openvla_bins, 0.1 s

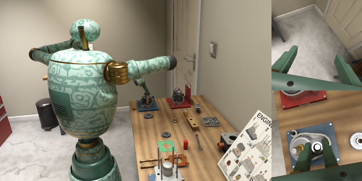R 80 4 1496, 49 79 37, 10 37 -92, 23. L -368 -271 1786, 47 44 77, 78 19 -59, 79. Base. Camera 691, -6 -93 -37

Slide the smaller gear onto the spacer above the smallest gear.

129 136 131 128 128 128 1 128 128 128 128 128 128 182 128 128 128
